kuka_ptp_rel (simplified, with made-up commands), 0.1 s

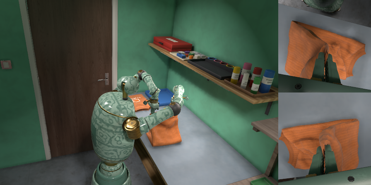R joints 118 -1 -97 60 -106 110 24, 560 39 228, 1 4 -100, 2 -100 -4, 5. L joints 131 22 -97 121 147 -100 126, 356 53 230, 1 5 -100, 0 100 5, 4. Torso joints 251. Base. Camera -302 -1298 1107, 33 85 -42, 94 -34 5

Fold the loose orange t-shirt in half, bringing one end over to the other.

R: PTP_REL {A1 0.06, A2 0.03, A3 0.04, A4 0.20, A5 -0.02, A6 0.00, A7 0.17}
R: GRIP(6.0)
L: PTP_REL {A1 0.07, A2 0.06, A3 0.04, A4 0.16, A5 0.01, A6 0.04, A7 0.09}
L: GRIP(4.9)
SET_base({forward 0.6, left 13.4, turn_left 0.06})
